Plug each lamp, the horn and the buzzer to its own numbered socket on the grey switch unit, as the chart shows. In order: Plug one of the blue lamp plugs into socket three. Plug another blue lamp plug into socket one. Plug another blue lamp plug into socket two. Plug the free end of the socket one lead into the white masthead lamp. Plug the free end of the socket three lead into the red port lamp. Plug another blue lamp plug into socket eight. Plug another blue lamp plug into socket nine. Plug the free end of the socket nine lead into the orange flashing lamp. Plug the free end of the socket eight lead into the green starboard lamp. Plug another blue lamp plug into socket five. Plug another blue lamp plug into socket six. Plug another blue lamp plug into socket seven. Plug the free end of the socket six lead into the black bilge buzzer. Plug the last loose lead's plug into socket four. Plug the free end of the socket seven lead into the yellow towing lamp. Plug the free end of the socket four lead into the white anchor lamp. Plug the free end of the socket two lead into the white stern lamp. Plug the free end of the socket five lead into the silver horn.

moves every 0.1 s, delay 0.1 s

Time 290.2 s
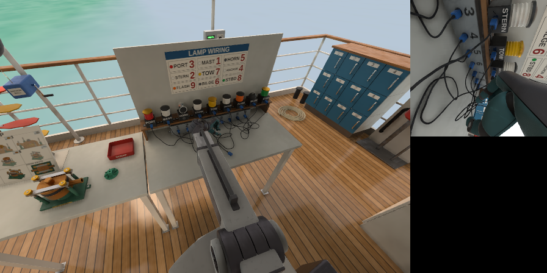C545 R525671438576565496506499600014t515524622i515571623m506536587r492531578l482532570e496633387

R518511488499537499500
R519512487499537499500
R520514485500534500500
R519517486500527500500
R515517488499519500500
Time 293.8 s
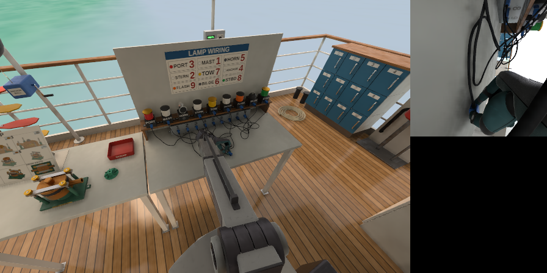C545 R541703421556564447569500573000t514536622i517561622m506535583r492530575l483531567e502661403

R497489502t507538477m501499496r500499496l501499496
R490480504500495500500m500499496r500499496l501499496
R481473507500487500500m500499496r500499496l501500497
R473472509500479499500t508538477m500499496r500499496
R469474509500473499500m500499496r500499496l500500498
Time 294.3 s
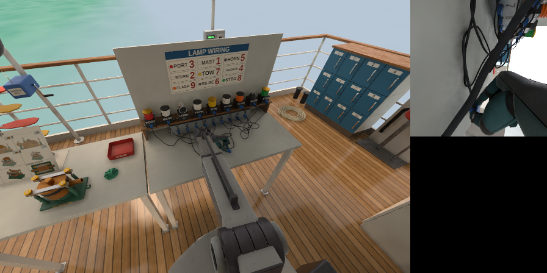C545 R537696423560565452562500578000t514537622i516561622m507533578r492529570l484530561e498655400

R469478509499469500500m500499496r500499496l500500498
R470481508499468500500
R471484508500467500500m500500497r500500497l500501499
R471486507500466500500
R472487508500466500500
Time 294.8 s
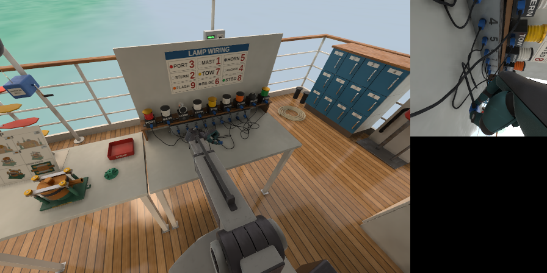C545 R522684429577563490512501599000t514537622i516561622m507532573r492528566l484530557e491645383

R473487509501466500500t509538477i508462481m500500498r500501498
R474488511501466500500
R474488513500466500500
R475489514500467501500
R475490514500467501500
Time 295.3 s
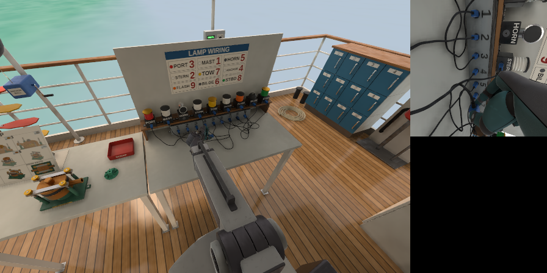C545 R507677435569562536453501588000t515536622i516560622m507532570r492528565l483531557e496639371

R477490511500468501500
R480489508501470501500
R482490506501472501500
R482490504500471501500
R481490502500470501500
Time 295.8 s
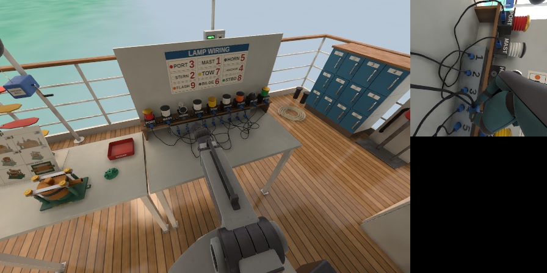C545 R493671441539562567413501550000t515536622i516560622m507532570r492529565l483531557e505634372

R478490502500469501500
R475490504500467501500
R472490509500467501500
R470491515500468502500
R472496520500474502500
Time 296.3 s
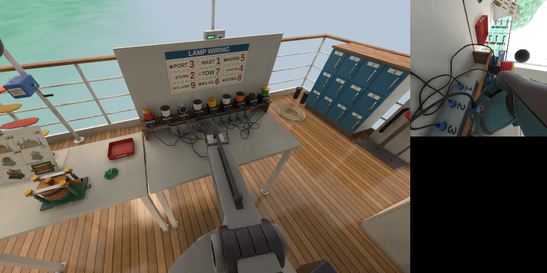C545 R479665443497562579400501495000t515536622i516560622m507532570r492529565l483531557e512630382

R476501523500481501500
R483504520499489501500
R491505514
R497504508500499500500
R499501503
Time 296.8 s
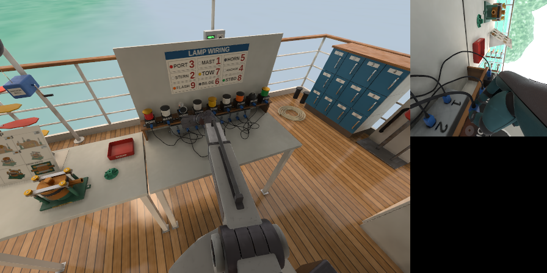C545 R468665452474562574406500467000t515536622i516560622m507532570r492529565l483531557e510630401

hold
hold
hold
hold
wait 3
R500503508499499500500
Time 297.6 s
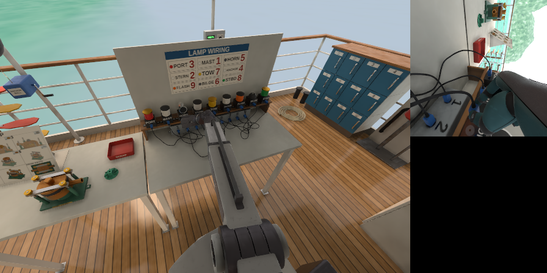C545 R467666452474561574406500466000t516536622i516560622m507532570r492529565l483531557e510631402

R499506516499498500500
R499507520499497500500
R498506519499497500500
R498505518499497500500
R497504517500497500500
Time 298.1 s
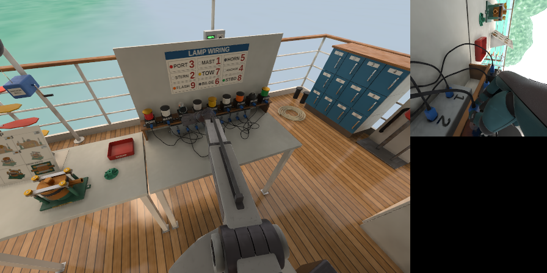C545 R467668460471563572407500462000t516536622i516560622m507532570r492529565l483531557e510632411

R497502514
R497500510
R498499507
R498500505
R498501504
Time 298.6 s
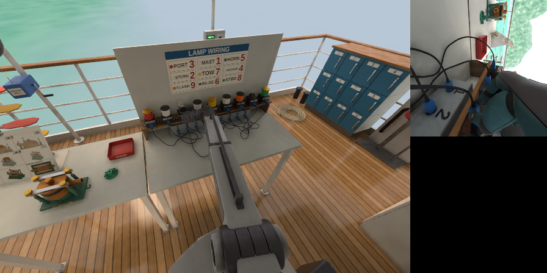C545 R465669466469563572408500460000t516536622i516560622m507532570r492529565l483531557e509633418

R498501504
R499501504
hold
hold
hold
R500501504
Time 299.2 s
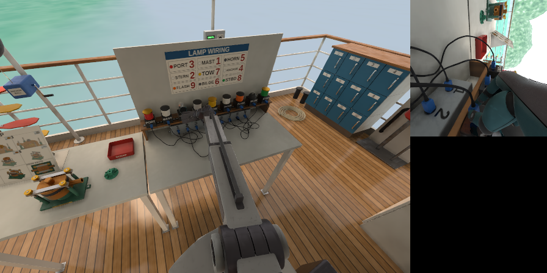C545 R465669466469563572408500460000t517536622i516560622m507532570r492529565l483531557e509633419

R500501505
R500501506
R500502507
R499502508
R499502509t504538477i508462481r499500498
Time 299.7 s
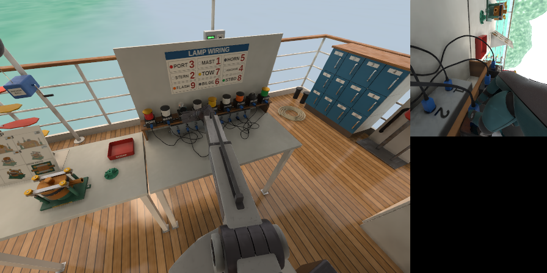C545 R465669467469563571408500460000t517537622i516561622m507532570r492529565l483531557e509633420

R498502509
R498502510
hold
R498503509
R498503509
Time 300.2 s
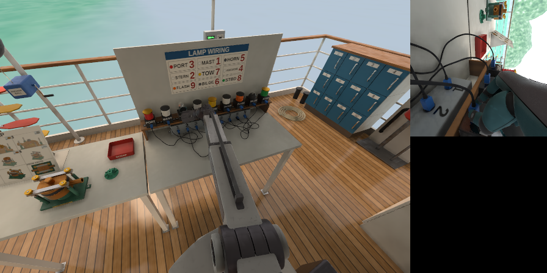C545 R465668469469563571408500460000t517537622i516561622m507532570r492528565l483531556e509633422

R498503508
R499503506
R500503503
R500503501
R500503500
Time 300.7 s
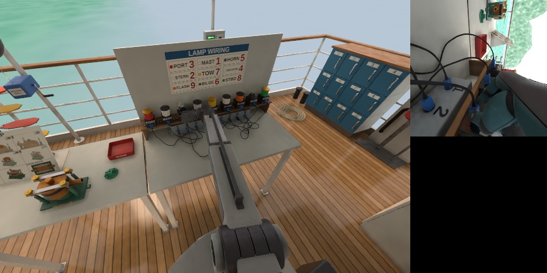C545 R464668468469563572408500460000t517537622i516561622m507532570r492528565l483531556e508633421

hold
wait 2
Rt502521491i503479493r500500499
R499502502t500501500i500501500r500499500l501500500
R500501502t500499500r500500499l499500500
R500499501r500500499l499500500
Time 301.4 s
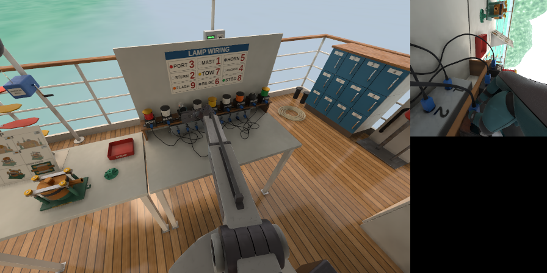C545 R465669468469562572408500460000t516536622i516562622m507532570r492528565l483531556e509633420

R501494496t500499499i500499500r500501500l500500501
R504487488i499500500l501500500
R509479474t500496499i499504500m500500501r500500501l501500501
R514474461t499491500i499507501m500500503r500500503l500500506
R516475454t499490500i499508500m500502510l500499507
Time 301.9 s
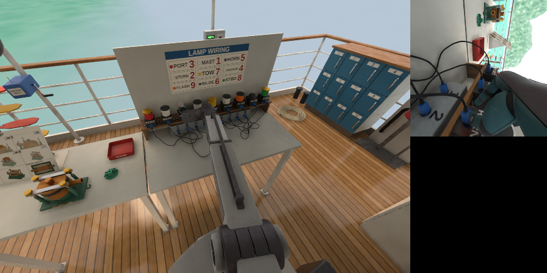C545 R467662460469562572408500460001t516533621i515565623m507532570r492528566l483531557e510629414

R517478452499500500500i500505500m500501507r499502509l500501507
R516483456t500497500i500502500m499503511l500501504
R513487464l500501503
R509491476m499502507r500501504l500501507
R505496486m500501503r500501503l500501506
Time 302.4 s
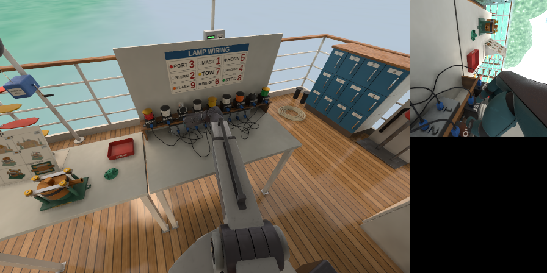C545 R475652437469563572408500461014t515524622i515571623m506535583r491530575l482531565e518619391

R503499494m500501503
Rl500501502
R500500501m500501501
hold
hold
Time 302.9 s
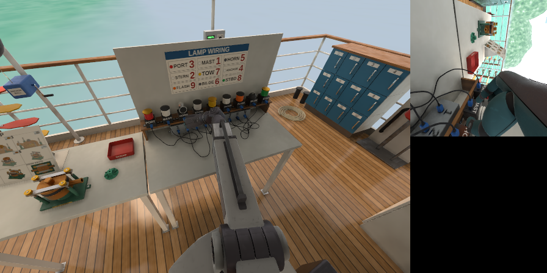C545 R476652435469563571408500460015t515524622i515571623m506536587r491531578l482532570e519618387

hold
hold
hold
hold
hold
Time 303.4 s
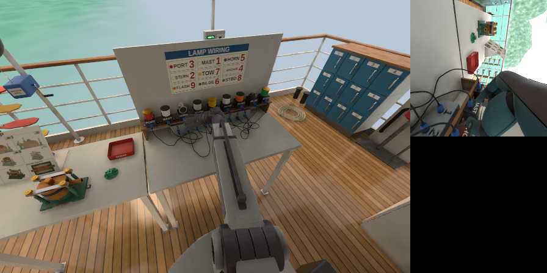C545 R476652435469563571408500460015t515524622i515571623m506536587r491531578l482532570e519618387

done
